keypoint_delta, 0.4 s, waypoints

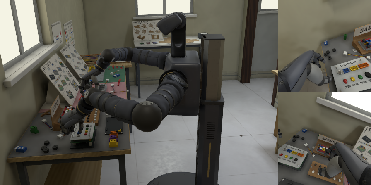R -281 487 1320, 0 95 -32, -100 1 3, 30, tips 15 15 124, 15 78 126, 6 43 75, -10 40 66, -21 39 60. L -313 559 1046, -7 95 32, 98 0 20, 31, tips 15 -14 125, 15 -77 125, 6 -44 74, -10 -40 66, -22 -39 60. Base. Camera 659, -1 35 94, 100 4 0

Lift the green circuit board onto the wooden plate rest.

R479559437504491482513491472t500500500i500500500m500500500r500500500l500500500 L522513486505490517512490531t500498500i500499500m500500500r500500500l500500500 B500500500
